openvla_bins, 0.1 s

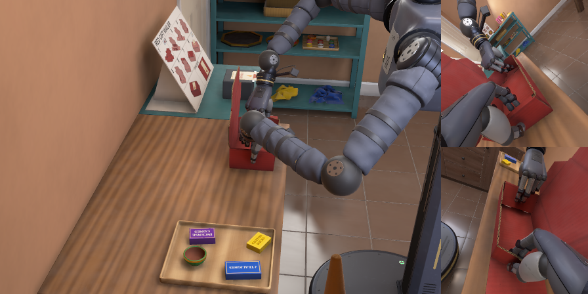R 152 -68 1942, 16 86 48, -51 49 -71, 0, tips 15 40 125, 24 51 124, 6 52 125, -10 43 56, -22 41 50. L 102 25 1752, -9 77 64, -17 62 -77, 31, tips 16 -26 124, 23 -71 125, 6 -71 125, -10 -40 63, -21 -39 57. Base. Camera 1763, 0 -86 -51

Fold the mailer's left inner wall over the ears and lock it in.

128 128 128 128 128 128 0 128 128 128 128 128 128 128 128 128 128 128 128 128 128 128 127 130 130 120 118 141 67 128 127 128 128 128 128 128 129 128 128 128 128 128 128 128 128 128 128
